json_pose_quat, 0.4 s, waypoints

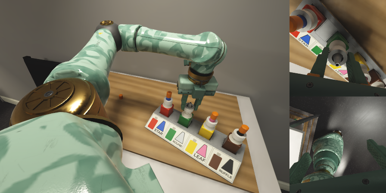R 366 -319 267, 0 1 -100, -22 -98 -1, 110. L 414 313 137, 0 1 -100, 86 -52 -1, 34. Base. Head 63 42. Camera 113 75 497, 33 66 -67, 89 -45 0
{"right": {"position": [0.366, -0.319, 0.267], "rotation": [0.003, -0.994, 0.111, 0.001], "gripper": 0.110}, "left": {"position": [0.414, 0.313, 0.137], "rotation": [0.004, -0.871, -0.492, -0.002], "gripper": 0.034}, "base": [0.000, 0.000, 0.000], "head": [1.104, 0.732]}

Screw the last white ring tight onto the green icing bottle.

{"left": {"position": [0.414, 0.313, 0.133], "rotation": [0.004, -0.894, -0.448, -0.001], "gripper": 0.025}}
